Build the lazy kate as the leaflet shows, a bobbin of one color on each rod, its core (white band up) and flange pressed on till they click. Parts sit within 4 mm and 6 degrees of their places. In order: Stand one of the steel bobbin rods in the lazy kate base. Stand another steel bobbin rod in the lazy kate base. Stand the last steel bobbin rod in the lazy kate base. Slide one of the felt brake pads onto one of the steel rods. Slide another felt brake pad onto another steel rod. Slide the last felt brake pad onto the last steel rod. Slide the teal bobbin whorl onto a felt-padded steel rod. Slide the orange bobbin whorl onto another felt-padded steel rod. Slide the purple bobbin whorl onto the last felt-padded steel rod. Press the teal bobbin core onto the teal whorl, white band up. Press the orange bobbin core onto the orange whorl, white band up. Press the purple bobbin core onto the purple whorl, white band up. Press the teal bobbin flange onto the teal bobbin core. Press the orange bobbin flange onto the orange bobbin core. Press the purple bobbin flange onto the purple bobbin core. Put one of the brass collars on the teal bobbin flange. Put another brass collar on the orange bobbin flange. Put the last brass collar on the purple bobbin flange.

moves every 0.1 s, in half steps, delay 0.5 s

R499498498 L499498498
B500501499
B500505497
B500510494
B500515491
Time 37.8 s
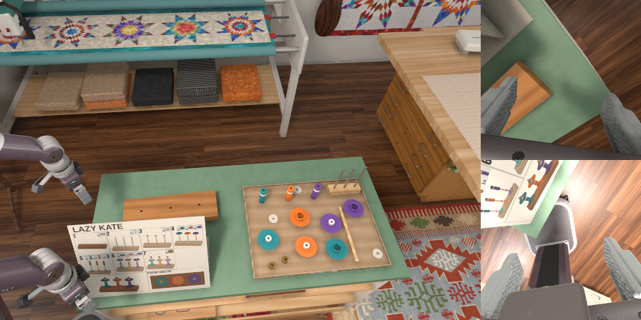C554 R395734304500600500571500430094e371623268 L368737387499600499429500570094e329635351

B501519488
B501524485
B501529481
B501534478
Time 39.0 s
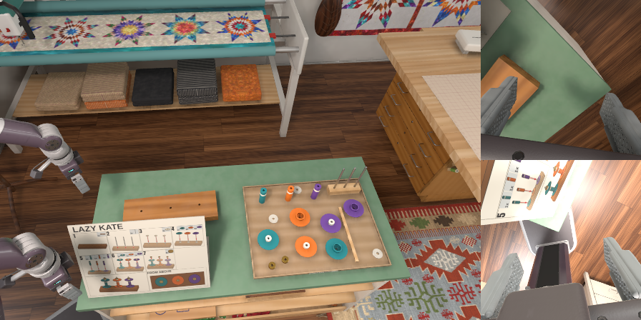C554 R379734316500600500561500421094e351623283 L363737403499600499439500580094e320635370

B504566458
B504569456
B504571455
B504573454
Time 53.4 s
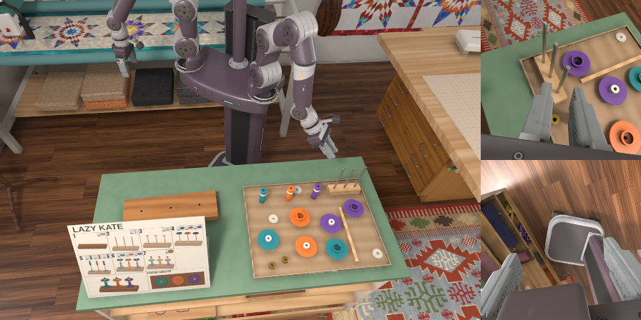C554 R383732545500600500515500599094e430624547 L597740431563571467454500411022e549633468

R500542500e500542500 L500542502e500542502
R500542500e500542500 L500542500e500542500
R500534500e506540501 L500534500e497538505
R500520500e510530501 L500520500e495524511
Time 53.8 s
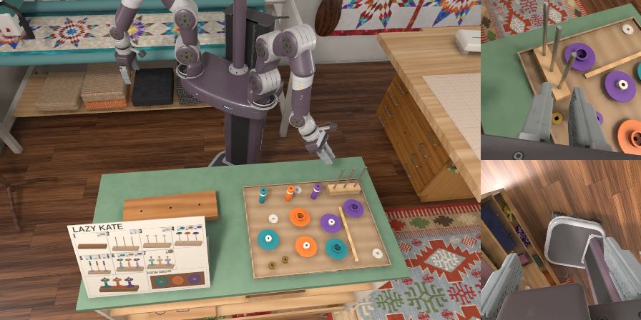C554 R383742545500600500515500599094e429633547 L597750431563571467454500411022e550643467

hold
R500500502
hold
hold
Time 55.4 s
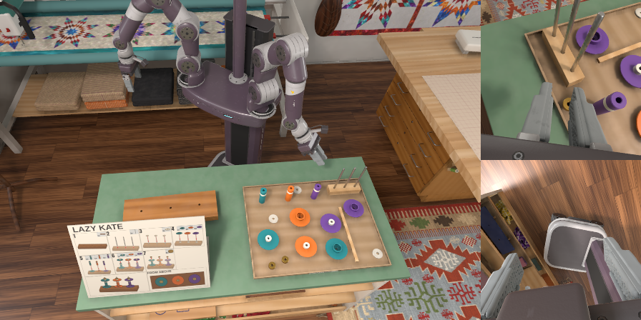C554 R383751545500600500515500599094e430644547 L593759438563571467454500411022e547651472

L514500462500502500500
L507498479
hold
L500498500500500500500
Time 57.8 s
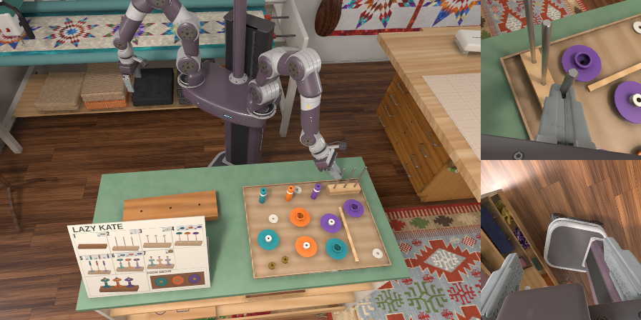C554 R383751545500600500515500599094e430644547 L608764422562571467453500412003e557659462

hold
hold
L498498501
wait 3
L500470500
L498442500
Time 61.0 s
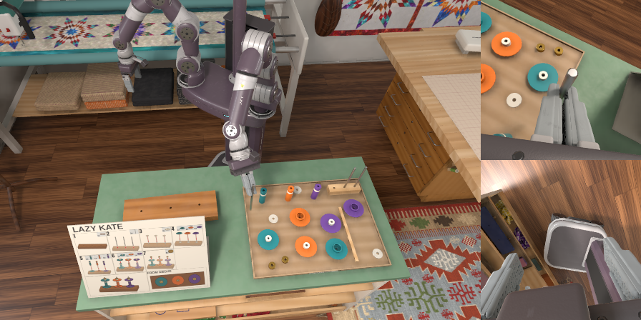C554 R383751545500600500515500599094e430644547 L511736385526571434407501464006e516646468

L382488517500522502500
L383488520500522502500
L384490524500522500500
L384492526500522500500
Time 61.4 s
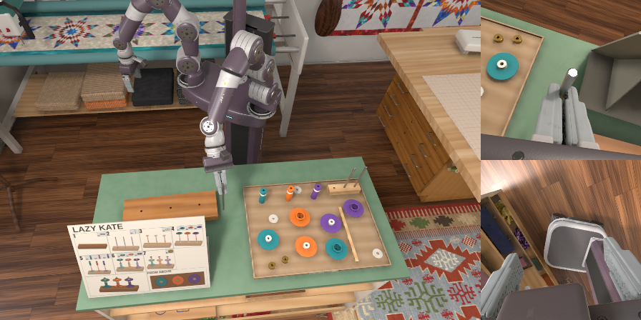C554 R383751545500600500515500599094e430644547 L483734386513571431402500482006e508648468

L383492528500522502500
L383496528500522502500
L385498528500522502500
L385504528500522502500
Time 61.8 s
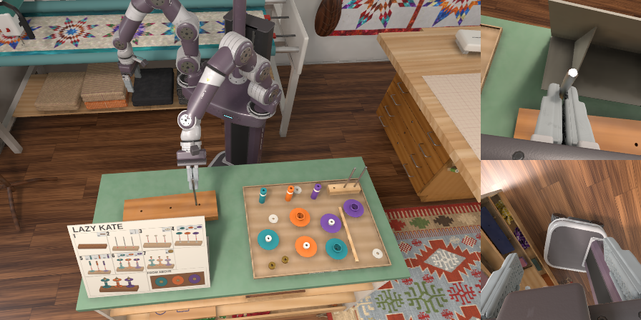C554 R383751545500600500515500599094e430644547 L461732389504571430400501495006e499650470

L386512527500522502500
L390520528500520502500
L403534525500518502500
L420544521500516502500
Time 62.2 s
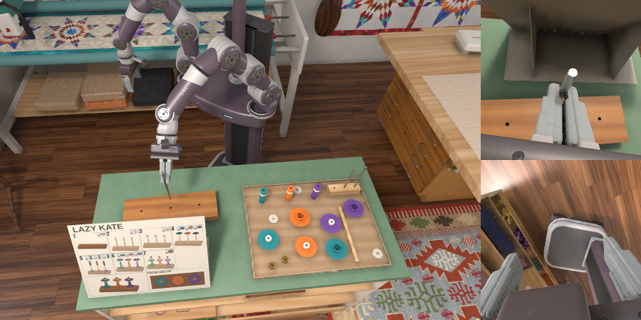C554 R383752545500600500515500599094e430644547 L436731395493571430401501510006e489655471

L449548514500512502500
L475544508
L493528504
L500510502
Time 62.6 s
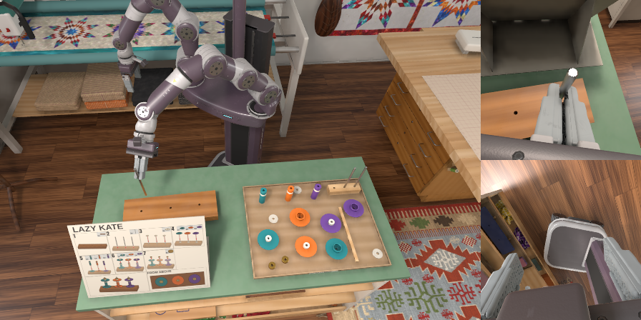C554 R383752545500600500515500599094e430644547 L411737401483572432403500525006e478665471

hold
hold
hold
hold
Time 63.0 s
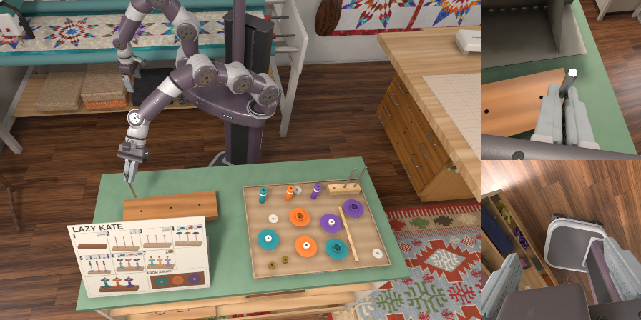C554 R383752545500600500515500599094e431644547 L406745402480571433404500529006e472672470

L506498500
hold
L506496501
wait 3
L513514481
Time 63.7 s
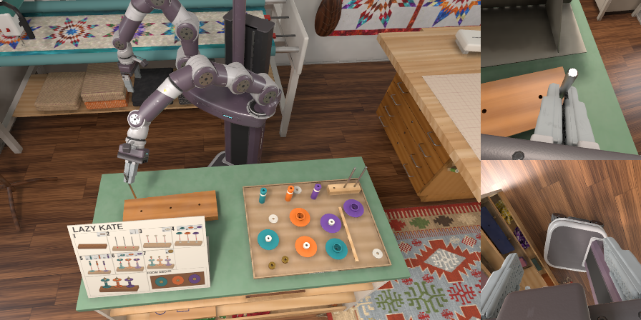C554 R383752545500600500515500599094e430644547 L406745402480571433404500529006e472672470

L523532460
L525536457
L522528464
L513512481
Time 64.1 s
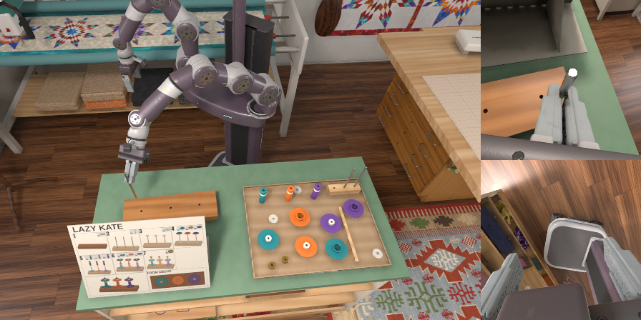C554 R383752545500600500515500599094e430644547 L406745402480571433404500529006e472672470

L505502495
hold
hold
L502504500
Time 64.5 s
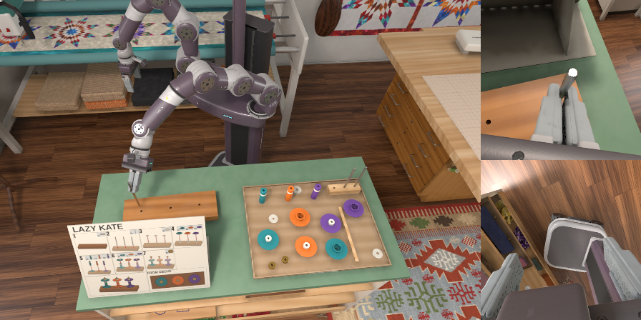C554 R383752545500600500515500599094e430644547 L410752394480572433404500529006e473675465

L502510499
L502512500
L504510501
L504508501
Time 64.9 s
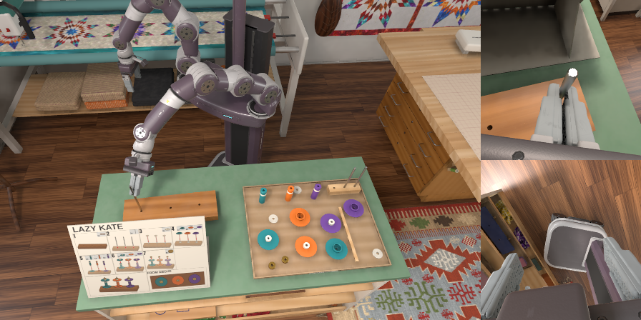C554 R383752545500600500515500599094e430644547 L410752393480571433404500529006e473676464

L504508501
L502508500
L502508500
L504504501
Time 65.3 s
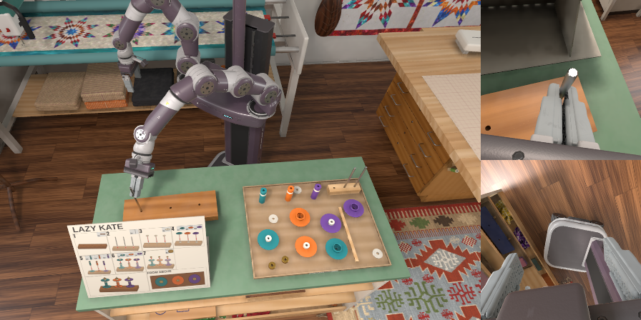C554 R383752545500600500515500599094e430644547 L410755393480571433404500529006e472677464

hold
hold
L504506501
L502512500
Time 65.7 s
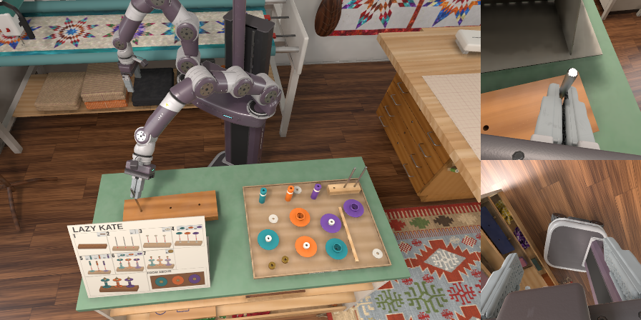C554 R383752545500600500515500599094e430644547 L410757393480571433404500529006e472678463

L502514500
L504512501
L504510501
L504508501
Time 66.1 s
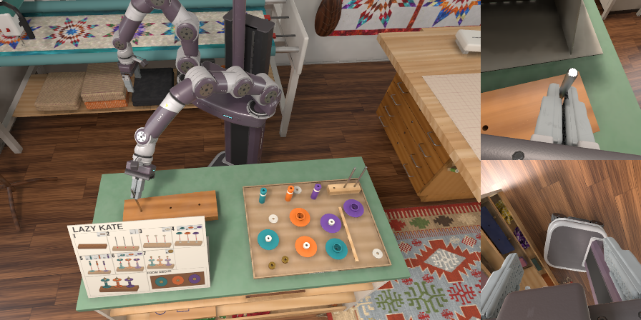C554 R383752545500600500515500599094e430644547 L410759393479571433404500529006e472679463

hold
hold
hold
L502502500500500500525
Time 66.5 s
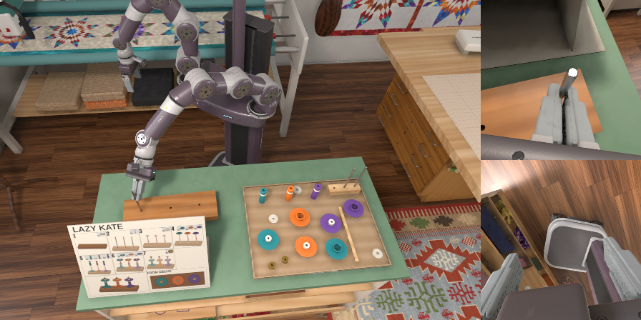C554 R383752545500600500515500599094e430644547 L410761393479571433404500529006e471681463

hold
hold
L504496501
L504492501
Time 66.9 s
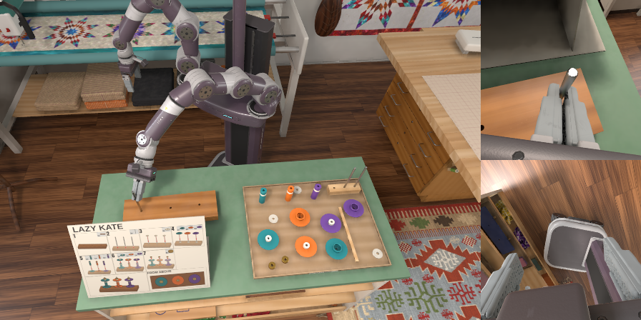C554 R383752545500600500515500599094e430644547 L410762393479571433404500529006e471681463

L502468499
L500438494
L501416490
L501410490
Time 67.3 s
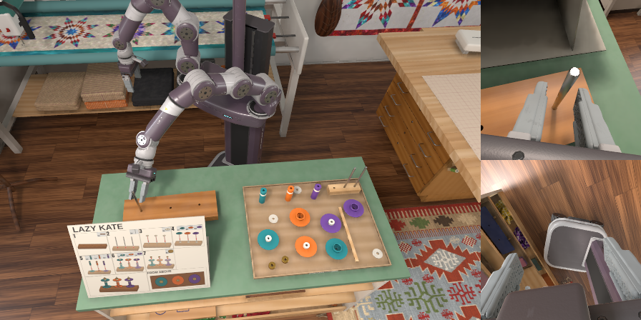C554 R383752545500600500515500599094e430644547 L410762393479571433404500529031e471681463

L500422492
L500444494
L501470496
hold
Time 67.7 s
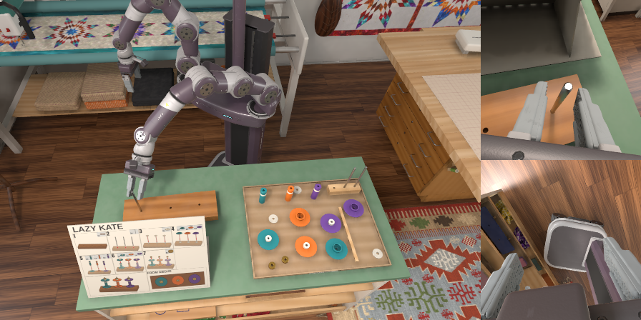C554 R383752545500600500515500599094e430644547 L410751392479571433404500529031e473676464

hold
hold
L536502503500494500500
L573506506500486500500
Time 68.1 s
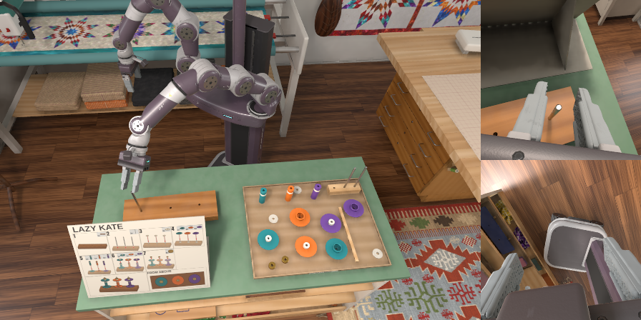C554 R383752545500600500515500599094e430644547 L410739390479571433404500529031e475672464

L600508511500482500500
L616512513500478500500
L623512513500476498500
L622514515500476498497
L624514515500476498500
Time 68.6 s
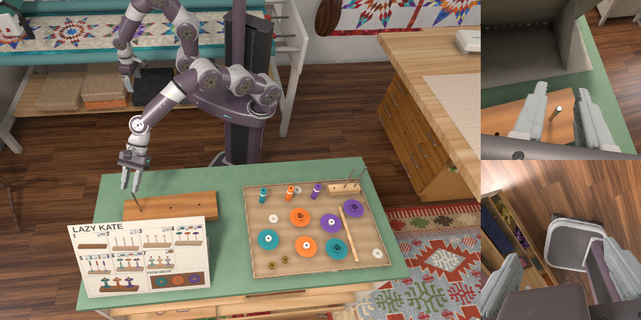C554 R382752545500600500515500599094e430644547 L414740390482571432403500526031e478668465

L626514516502474499500
Re500502500 L626512518502474499500e538470504
L624514517500474498500
L623514519500476500500
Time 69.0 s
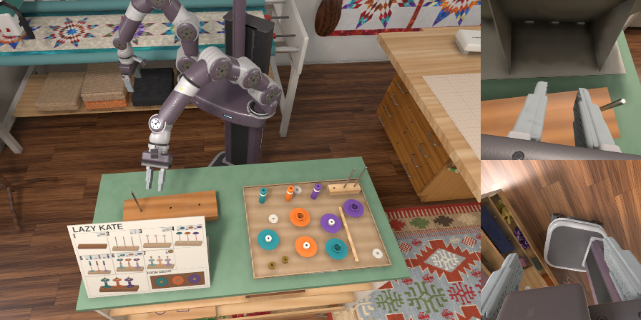C554 R383752545500600500515500599094e430644547 L440743393493571430400500509030e488659468

L625514520500476498500
L625512520500474498500
L623514519500474498500
L623514521500474498500
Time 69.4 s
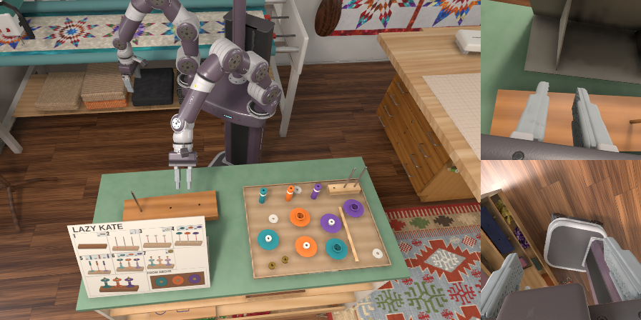C554 R383751545500600500515500599094e430644547 L462745396504571430400500494028e497653469

L622514523500474498497
L622512523500474500500
L624512525500474500500
L624514525500476498500
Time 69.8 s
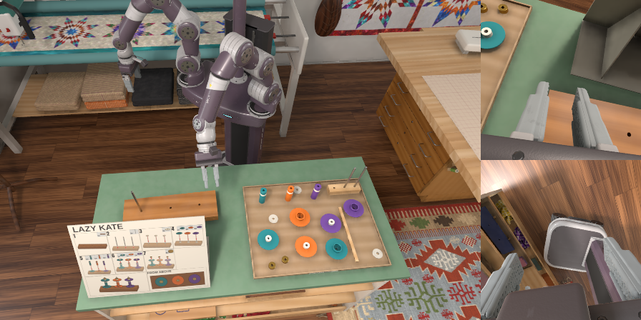C554 R383751545500600500515500599094e430644547 L488748400516571431403500478028e506650470

L622514525500476498500
L619512526500474498500
L619512528500474498500
L621514529500474498500
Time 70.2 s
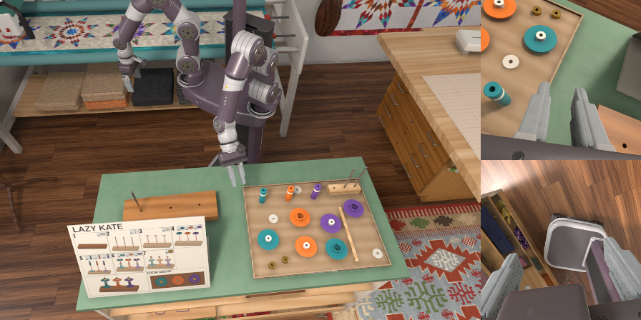C554 R383751545500600500515500599094e430644547 L513751405527571435408499461025e515648471

L621514529500474498500
L621512529500474498500
L618512530500474498497
L618512532499474498500
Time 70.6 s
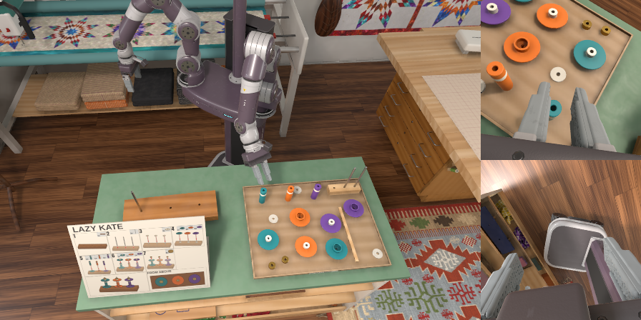C554 R383751545500600500515500599094e430644547 L537754410538571441416500446025e524649470

L618512532499474498500
L618512532500476498500
L618512532500476498500
L613512533500476498500
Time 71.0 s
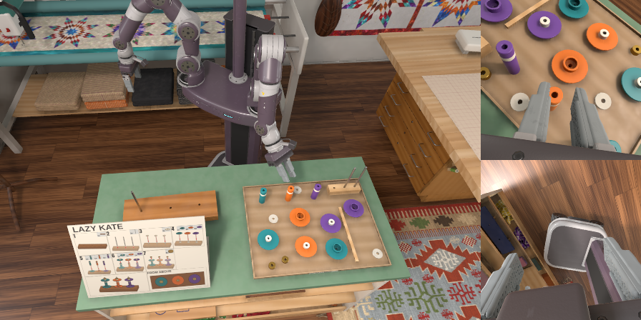C554 R383751545500600500515500599094e430644547 L565757417549571450428500430022e534651469

L604510531500476498500
L582508525500480498500
L559504519500486498500
L532500512
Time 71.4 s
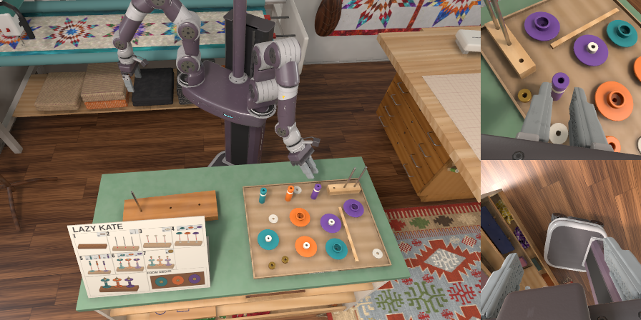C554 R383751545500600500515500599094e430644547 L587760422556571457439500421022e546654469

L513498505
hold
hold
hold
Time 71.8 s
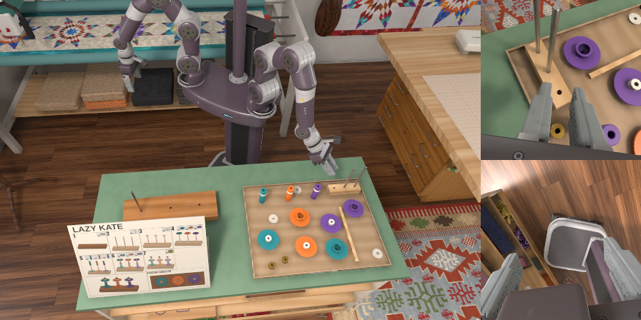C554 R383751545500600500515500599094e430644547 L606762428561571466451500413022e555657469

hold
L498500500
L496500499
hold
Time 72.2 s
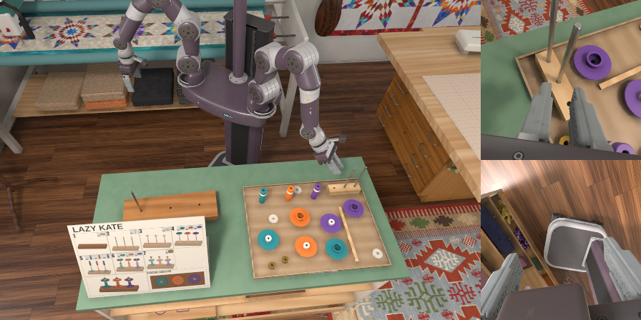C554 R383751545500600500515500599094e430644547 L609762429562571467453500412022e556657469

hold
hold
L519512490
L536522480
L540522479
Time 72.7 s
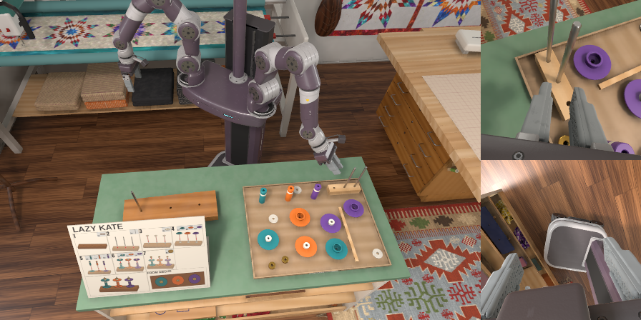C554 R383751545500600500515500599094e430644547 L609762429563571467453500412022e556657469

L536514482
L529508485
L524504488
L514500493
hold
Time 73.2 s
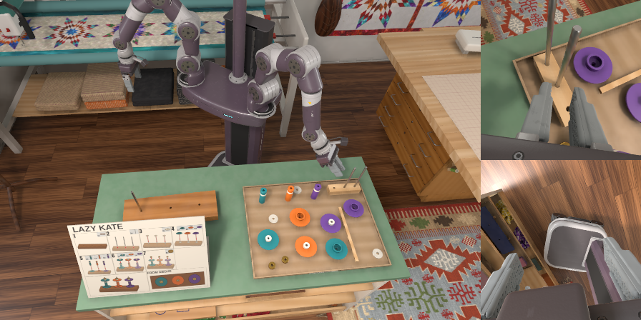C554 R383751545500600500515500599094e430644547 L613765426562571467453500412022e560661466

hold
L500498502498500500477
hold
L500500500500500500500
